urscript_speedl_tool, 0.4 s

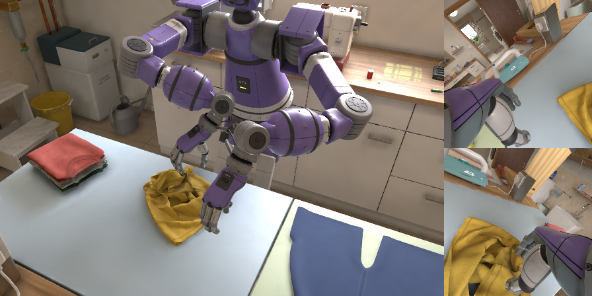R -93 751 880, -2 100 -1, -94 -2 -34, 50, tips 15 14 124, 21 79 126, 4 80 125, -12 80 121. L -12 707 637, 0 100 0, 65 0 76, 50, tips 15 -14 124, 21 -80 125, 4 -79 126, -12 -80 121. Base. Camera 850, 0 61 79, 100 0 0

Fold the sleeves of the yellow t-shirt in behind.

speedl(in_tool([0.000, -0.005, 0.002, -0.01, -0.01, 0.03]), a=5) # right
rq_move(125) # right
set_thumb([0.000, 0.005, 0.000]) # right
set_index([0.000, -0.004, 0.000]) # right
set_middle([0.000, -0.004, 0.000]) # right
set_ring([0.000, -0.002, -0.001]) # right
speedl(in_tool([0.000, 0.000, 0.000, 0.00, 0.00, 0.00]), a=5) # left
rq_move(122) # left
set_thumb([0.000, 0.000, 0.000]) # left
set_index([0.000, 0.000, 0.000]) # left
set_middle([0.000, 0.000, 0.000]) # left
set_ring([0.000, 0.000, 0.000]) # left
set_base([0.000, 0.000, 0.000])
